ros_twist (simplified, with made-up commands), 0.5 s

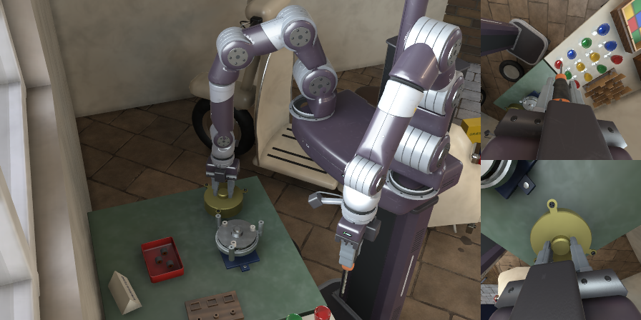R 295 -300 65, 0 0 -100, 70 -72 0, 37. L 337 268 336, 0 0 -100, 91 42 0, 30. Base. Camera 979 790 1246, -44 -64 -63, -83 56 0

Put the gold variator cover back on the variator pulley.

right_twist: {linear: {x: 0.015, y: 0.041, z: 0.188}, angular: {x: 0.00, y: 0.00, z: 0.00}}
right_gripper: {position: 0.027}
left_twist: {linear: {x: -0.002, y: 0.000, z: 0.000}, angular: {x: 0.00, y: 0.00, z: 0.00}}
left_gripper: {position: 0.020}
cmd_vel: {linear: {x: 0.000, y: 0.000}, angular: {z: 0.000}}
